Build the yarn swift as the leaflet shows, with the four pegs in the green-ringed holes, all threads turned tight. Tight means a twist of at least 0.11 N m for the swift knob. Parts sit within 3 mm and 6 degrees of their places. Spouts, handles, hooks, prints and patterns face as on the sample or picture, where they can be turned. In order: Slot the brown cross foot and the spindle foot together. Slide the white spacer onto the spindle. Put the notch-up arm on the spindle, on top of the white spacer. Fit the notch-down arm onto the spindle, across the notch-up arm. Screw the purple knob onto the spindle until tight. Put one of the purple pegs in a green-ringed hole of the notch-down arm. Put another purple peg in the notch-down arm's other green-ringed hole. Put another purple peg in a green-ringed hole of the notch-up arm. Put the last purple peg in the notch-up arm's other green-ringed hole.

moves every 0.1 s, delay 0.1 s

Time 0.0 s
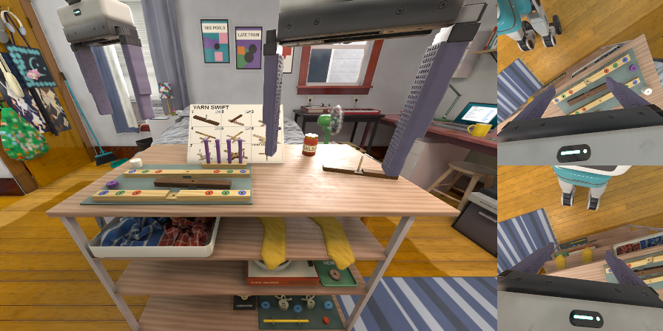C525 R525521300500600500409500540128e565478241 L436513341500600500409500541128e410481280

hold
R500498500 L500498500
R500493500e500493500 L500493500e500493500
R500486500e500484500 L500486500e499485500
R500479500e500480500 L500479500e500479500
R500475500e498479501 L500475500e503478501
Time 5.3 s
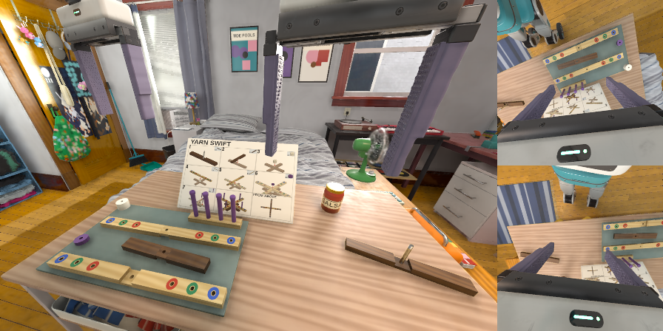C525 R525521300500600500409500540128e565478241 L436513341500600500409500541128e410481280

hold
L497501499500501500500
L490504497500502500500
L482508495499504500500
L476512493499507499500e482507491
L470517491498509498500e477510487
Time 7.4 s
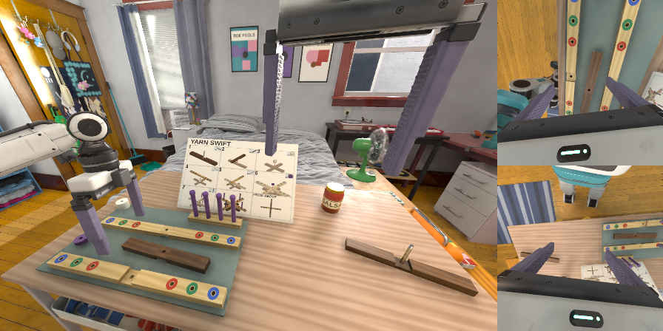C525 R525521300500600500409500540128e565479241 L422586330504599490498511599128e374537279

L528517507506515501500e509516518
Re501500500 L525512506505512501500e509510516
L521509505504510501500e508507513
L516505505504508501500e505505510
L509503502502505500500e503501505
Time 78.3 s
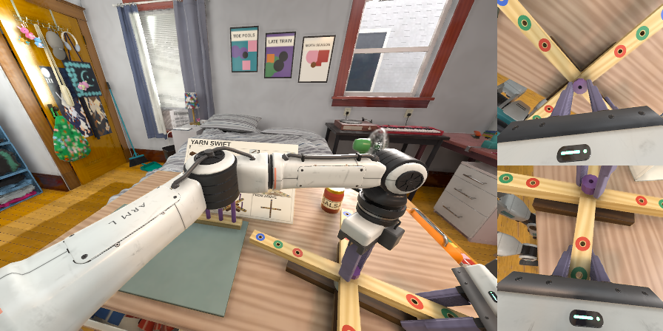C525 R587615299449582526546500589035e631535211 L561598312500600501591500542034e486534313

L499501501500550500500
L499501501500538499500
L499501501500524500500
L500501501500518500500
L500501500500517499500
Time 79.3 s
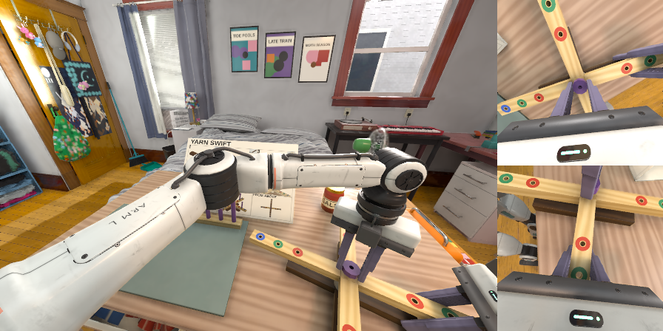C525 R587614299449582526546500589035e631535211 L561597312500600501572501430034e486535313

L500501500499548500511e500501500
L500501500499530500500
hold
hold
L500501500499500500500
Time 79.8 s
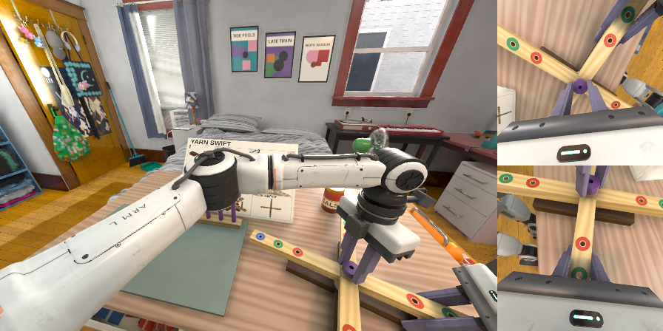C525 R587614299449582526546500589035e631535210 L561597312500600501524501403034e486535313

hold
hold
L500501500
L500500500
hold
hold
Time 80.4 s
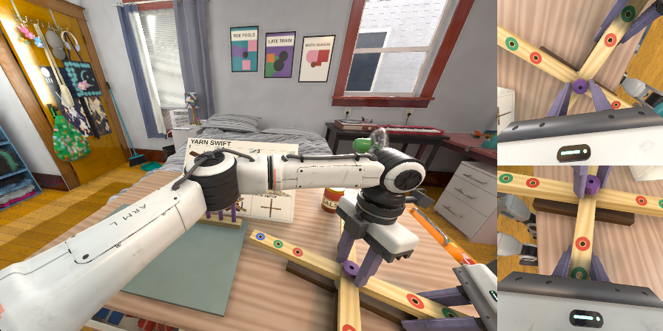C525 R587614299449582526546500589035e631535210 L561598312500600500523500403045e486536313

L500500500500478500500
L500500500500456500500
L500500500500449500500e500496500
L500500500501448500500
L500499500501448500500
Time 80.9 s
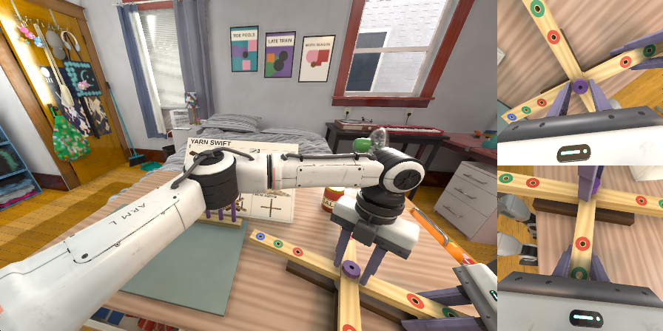C525 R587614299449582526546500589035e631535210 L561597312500600500576500435045e486535313

L500500500500448500500
L500500500499448501500e501498499
L500500500500448501500
L500500500500449500500
L500500500500449500500e500497500
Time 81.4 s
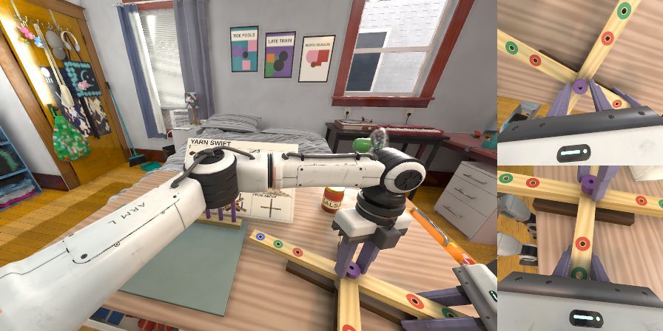C525 R587615299449582526546500589035e631535210 L561598312500600500596500527045e486534313

L500500500500448500500
L500500500500448500500
L500500500500448500500e499497500
L500500500500448501500
L500500500500449501500
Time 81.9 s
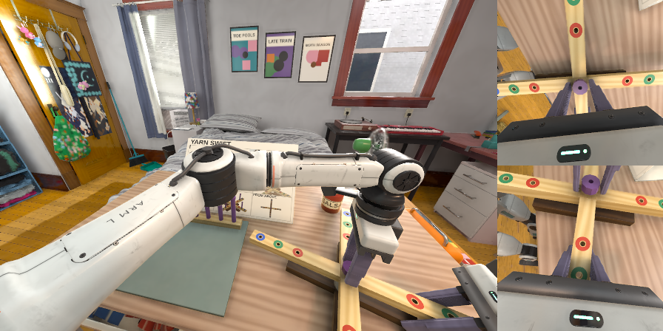C525 R587615299449582526546500589035e631535210 L561598312500600500530499595045e485533313

L500500500500449500500e499497500
L500500500500448500500
L500500500500448500500
L500501500500448500500e501496499
L500500500500448500500
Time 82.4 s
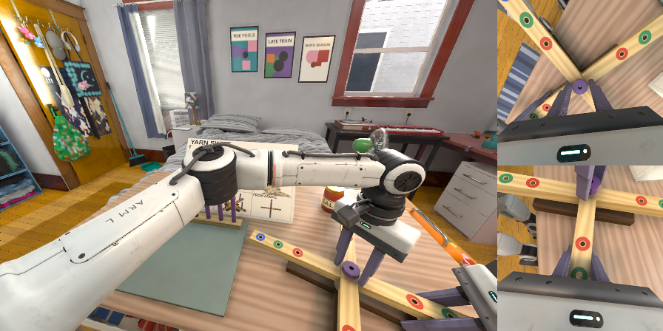C525 R587615299449582526546500589035e631535210 L561598312500600500437500578045e486532313

L500499500499448500500
L500500500499449500500e500497500
L500500500500449500500
L500500499500448500500e500494499
L500500500500448500500
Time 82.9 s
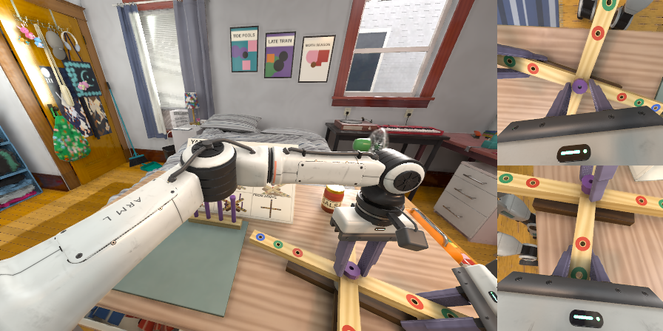C525 R587615299449582526546500589035e631535210 L561598312500600500400500491045e486530312

L500500501500452500500
L500500500500470500500
hold
L500500500500499500500
L500500500500500500484
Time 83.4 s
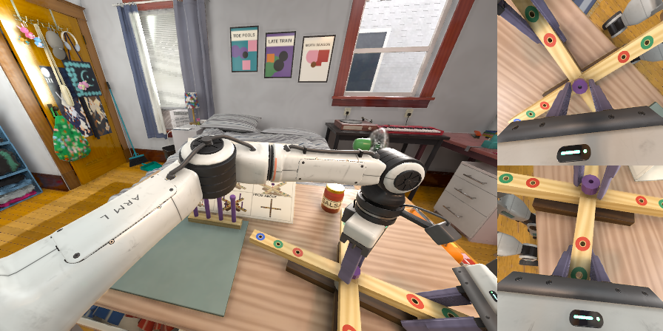C525 R587615299449582526546500589035e631535210 L561598312500600500421500439045e486529312

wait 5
L500500500500500500492
hold
hold
L500500500500522500500
L500500500500544500500e501501500
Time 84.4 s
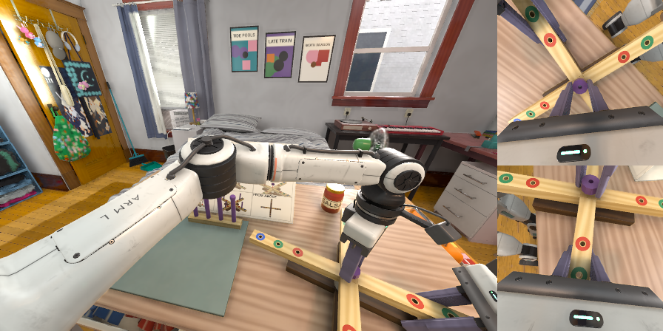C525 R587615299449582526546500589035e631535210 L561598312500600500418500442036e486529312

L500500500500551500500
L500500499500552500500
L500500499500552500500
L500500499500552500500e500501500
L499500500500552500500
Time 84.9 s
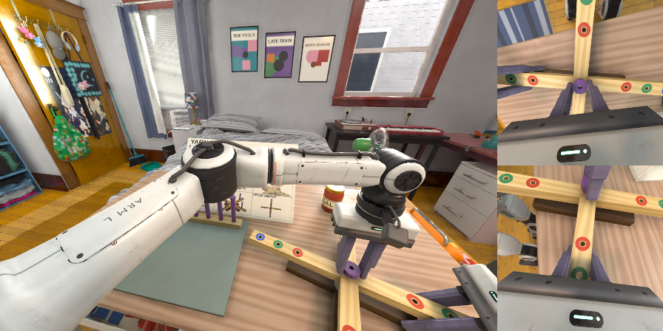C525 R587615299449582527546500589035e631535210 L561598312500600500406500535036e486531312

L499500500500549500500
L499500500499537500500
L499500500499524500500
L499500500500518500500
L499500500500517500500e500498500
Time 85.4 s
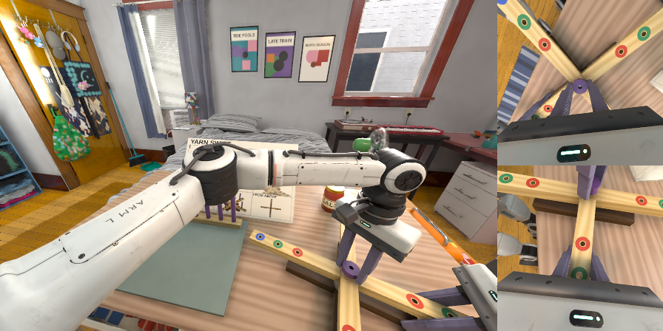C525 R587615299449582526546500589035e631535210 L561598312500600500451500587036e486532313

L499500500500517500500
L499500500500519500500
L499500500499532500500
L499500500499545500500
L499500500500550500500e498501501
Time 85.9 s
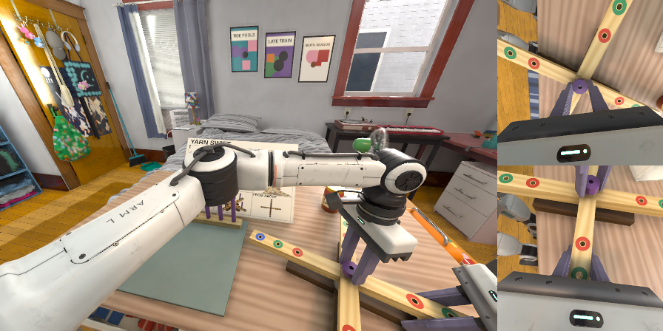C525 R587614299449582526546500589035e631535210 L561598312500600500498500600036e486533313

L499500500500551500500
L499500501499552500500
L499500501499550500500e500501500
L499500501500537500500
L499500501500524500500
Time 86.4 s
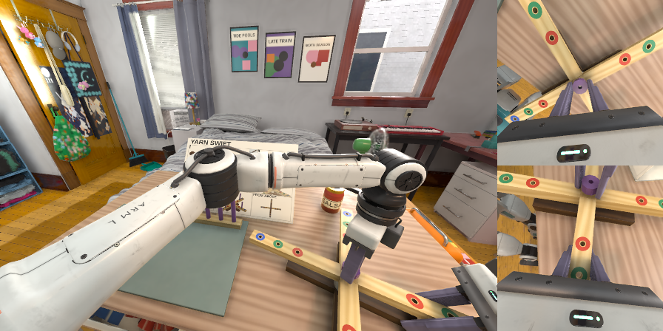C525 R587614299449582526546500589035e631535211 L561598312500600500580500561036e486534313

L499500501500518500500
L499500501500517500500
L499500501500517500500
L499500501500519500500
L500500501500531500500e500499500
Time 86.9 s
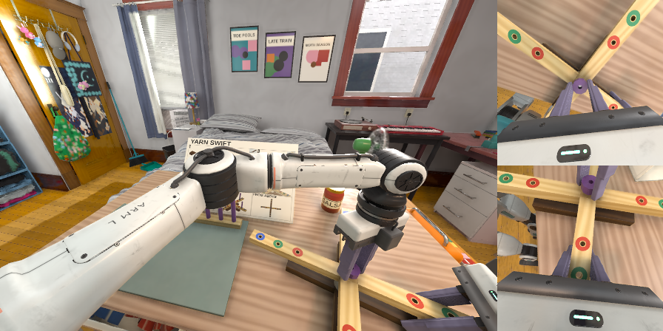C525 R587614299449582526546500589035e631535210 L561598312500600500596500528036e486534313

L500500501500544500500
L500500501500550500500
L500500501500552500500
L500500501500552500500e499499500
L500500501500552500500
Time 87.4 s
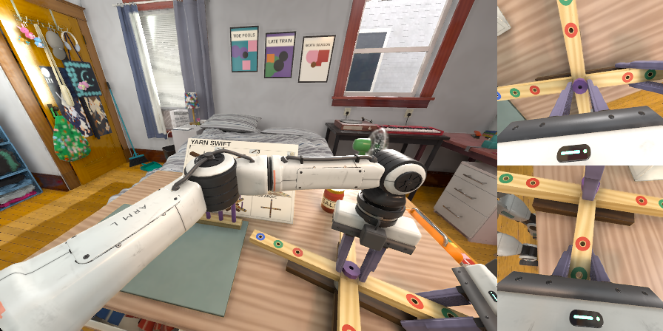C525 R587615299449582526546500589035e631535210 L561598312500600500584500445036e486536313

L500500501500552500500
L500500500500548500510
L500500500500530500509
hold
hold
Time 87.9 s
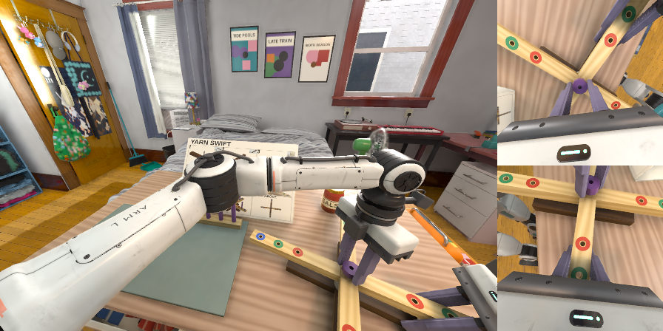C525 R587615299449582527546500589035e631535210 L561598312500600500523500403044e486537313

hold
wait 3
L500500500500478500500e499496500
L500500500500455500500
L500500500500448500500
L500500500500447500500e500498500
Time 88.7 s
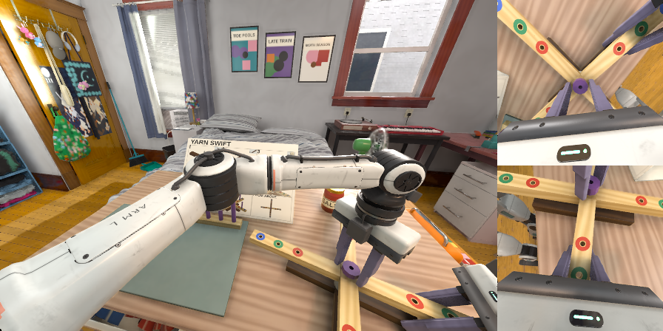C525 R587615299449582527546500589035e631535210 L561598312500600500554500416045e486536313

L500500500500447500500
L500500500500447500500
L500500500500447500500e500498500
L500500500500447500500
L500500500500447501500e500497499
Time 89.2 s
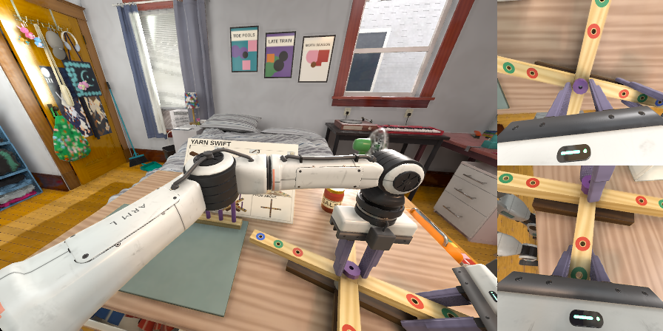C525 R587615299449582527546500589035e631535210 L561598312500600500600500500045e486535313

L500500500500447501500
L501500500500447500500e501495499
L500500500500447500500
L500499500500447500500
L500499499500447500500
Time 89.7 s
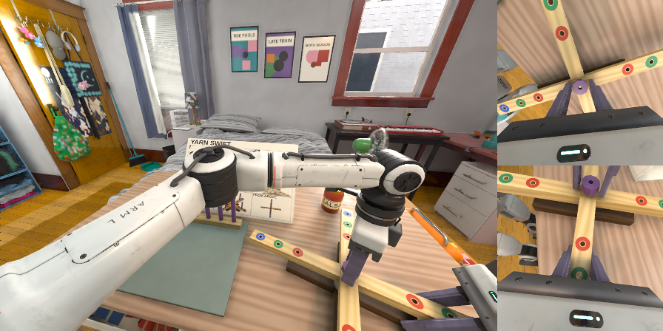C525 R587615299449582527546500589035e631535210 L561598312500600500553500585045e486533313

L500500500500447500500e499497500
L500500500500447500500
L500500500500447500500
L500501500499448501500e502496498
L500500500499448500500
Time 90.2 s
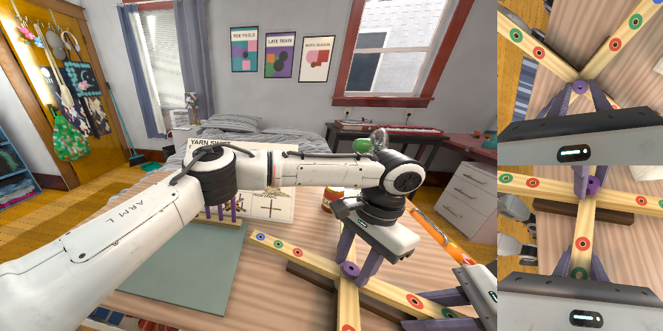C525 R587615299449582527546500589035e631535210 L561598312500600501456500590045e486533313

L500499500500447500500
L500500500500447500500
L500500500500447500500e501494499
L500500500500447500500
L500500500500447500500
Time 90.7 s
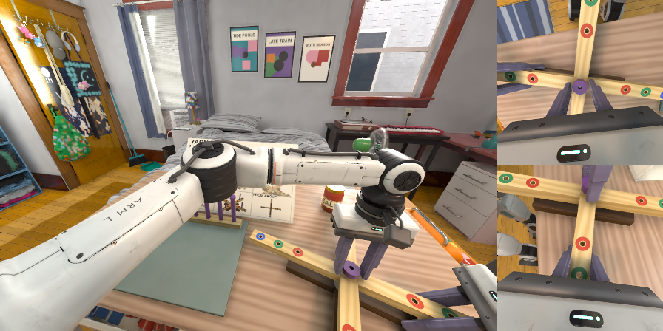C525 R587615299449582527546500589035e631535210 L561598312500600500401500511045e486530312

L500500500500447500500
L500500500500447500500e501495499
L500500500500447500500
L500500500500451500500
L500500500500470500500
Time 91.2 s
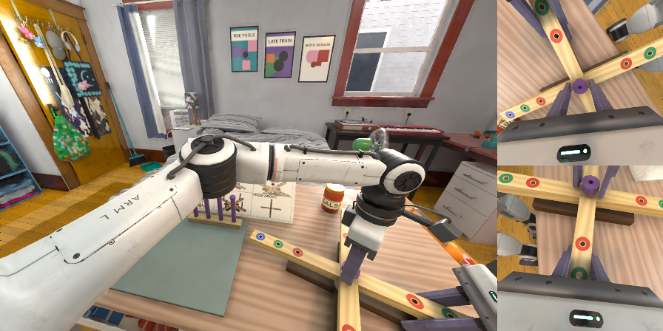C525 R587615299449582527546500589035e631535210 L561598312500600500438500422045e486528312

L500500500500489500500
hold
L500500500500500500483
hold
hold
hold
